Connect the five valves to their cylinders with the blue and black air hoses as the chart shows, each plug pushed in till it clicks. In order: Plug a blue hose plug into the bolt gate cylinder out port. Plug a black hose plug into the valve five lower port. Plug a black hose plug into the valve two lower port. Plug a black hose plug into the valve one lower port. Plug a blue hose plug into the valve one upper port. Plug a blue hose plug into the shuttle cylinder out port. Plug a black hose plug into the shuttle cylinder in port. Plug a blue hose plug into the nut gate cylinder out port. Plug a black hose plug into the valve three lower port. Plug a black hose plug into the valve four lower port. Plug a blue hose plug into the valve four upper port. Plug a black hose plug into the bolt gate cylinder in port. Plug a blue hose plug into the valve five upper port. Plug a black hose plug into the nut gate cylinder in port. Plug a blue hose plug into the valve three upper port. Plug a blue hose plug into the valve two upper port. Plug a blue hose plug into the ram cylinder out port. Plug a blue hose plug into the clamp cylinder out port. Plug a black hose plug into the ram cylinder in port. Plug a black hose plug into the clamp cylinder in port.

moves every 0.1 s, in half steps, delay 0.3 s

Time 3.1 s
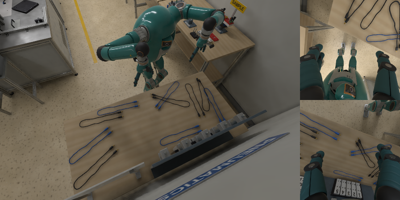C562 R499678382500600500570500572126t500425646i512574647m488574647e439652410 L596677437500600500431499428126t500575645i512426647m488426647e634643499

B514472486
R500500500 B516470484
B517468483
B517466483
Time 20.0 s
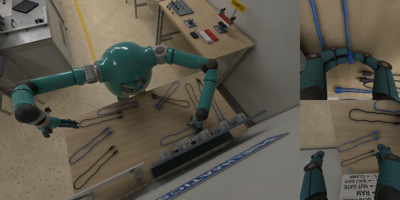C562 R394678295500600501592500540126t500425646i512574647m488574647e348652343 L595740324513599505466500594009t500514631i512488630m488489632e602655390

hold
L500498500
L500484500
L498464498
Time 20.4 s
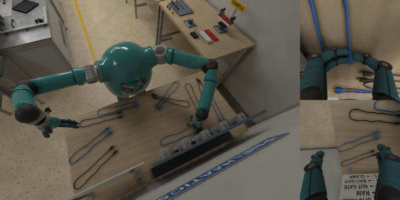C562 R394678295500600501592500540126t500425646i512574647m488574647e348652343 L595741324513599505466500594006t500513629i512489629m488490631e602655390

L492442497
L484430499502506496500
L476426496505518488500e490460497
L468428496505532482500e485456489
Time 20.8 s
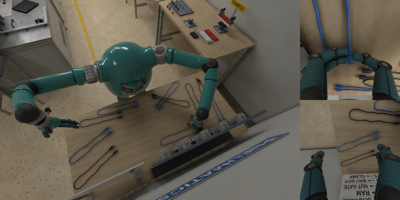C562 R394678295500600501592500540126t500425646i512574647m488574647e348652343 L595737324513599505466500594006t500513629i512490630m488490631e602654390

L454418495506546476500e481452487
L440404496504558474500e479446491
L430394495499564478500
L428392495499566484500
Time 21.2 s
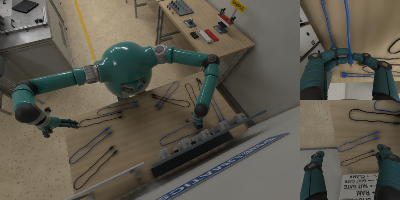C562 R394678295500600501592500540126t500425646i512574647m488574647e348652343 L589720324524597504482500598006t500513629i512490630m488490631e599643389

L426392493499566490500
L426392493498566494500
L430390493496566496500
L434388494494566494500e485456519
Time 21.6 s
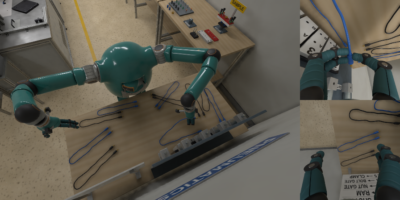C562 R394678296500600501592500540126t500425646i512574647m488574647e348652343 L577699322536593491524500597006t500513629i512490630m488490631e596635390

L438390496489566489500e486456525
L444392496483564485500
L450392497473560482500
L458400495467556484500
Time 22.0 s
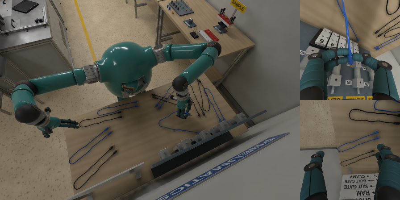C562 R394678295500600501592500540126t500425646i512574647m488574647e348652343 L561676320532590471567500574006t500513629i512490630m488490631e593625393

L464404498459554485500
L468406498453550489500
L472404498448546493500e524514566
L474400496446542494500e522516566
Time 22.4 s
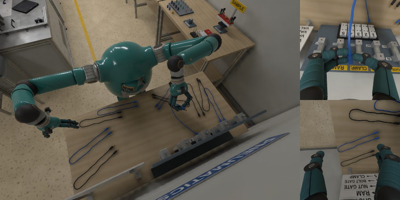C562 R394678295500600501592500540126t500425646i512574647m488574647e348652343 L549650319521576439595500532005t500513629i512490630m488490631e594620403

L472394494442536498500
L468390494438530504500
L464390492437524506500
L458386491437518508500
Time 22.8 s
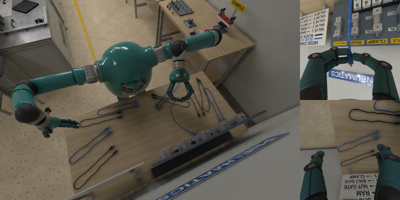C562 R394678296500600501592500540126t500425646i512574647m488574647e348652343 L542628318500546411600500500005t500513629i512490630m488490631e599623416

L443390486439516510500
L427400481443514512500e486494433
L409418476451516513500e474492406
L394434471461520511500
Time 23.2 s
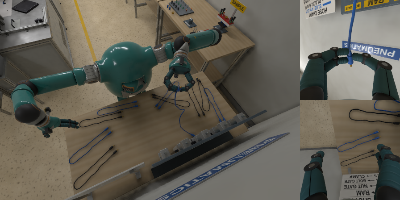C562 R394678296500600501592500540126t500425646i512574647m488574647e348652343 L535606316485507401599499485005t500513629i512490630m488490631e600626417

L384458468471522508500
L378476468482520507500
L384490470490518505500e434496400
L393498475494514504500e431490419
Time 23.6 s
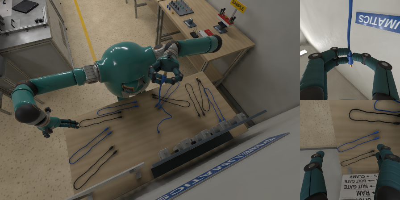C562 R394678296500600501592500540126t500425646i512574647m488574647e348652343 L513585311472468409596500470005t500513629i512490630m488490631e593624393

L409500480
L423502481500504500500
L439502484
L455500489500502500500
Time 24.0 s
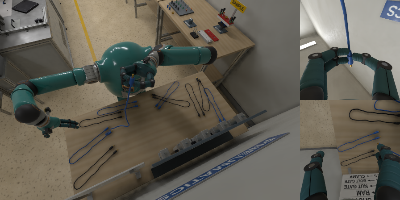C562 R394678295500600501592500540126t500425646i512574647m488574647e348652343 L491583305463461416592500460005t500513629i512490630m488490631e582623378

L476500496
L494500500
hold
hold
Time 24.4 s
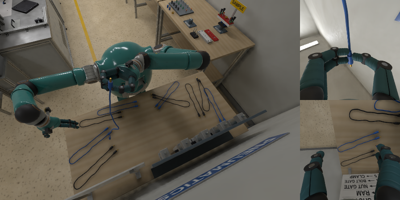C562 R394678295500600501592500540126t500425646i512574647m488574647e348652343 L476583302461461416591500458005t500513629i512490630m488490631e571622368

hold
hold
L500502500
L502516500
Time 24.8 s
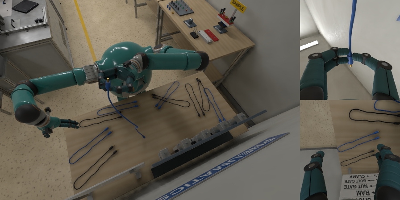C562 R394678295500600501592500540126t500425646i512574647m488574647e348652343 L476583302461461416591500458005t500513629i512490630m488490631e571622368

L502530498
L502532498
L500524500
L500520500
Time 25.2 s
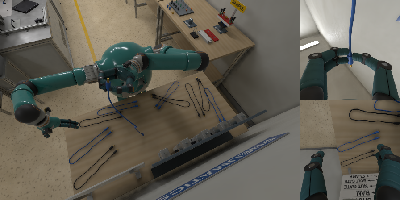C562 R394678296500600501592500540126t500425646i512574647m488574647e348652343 L476584302461461416591500458005t500513629i512490630m488490631e571622368

L498518500
L500518500
L500518500
L500516500e502502500
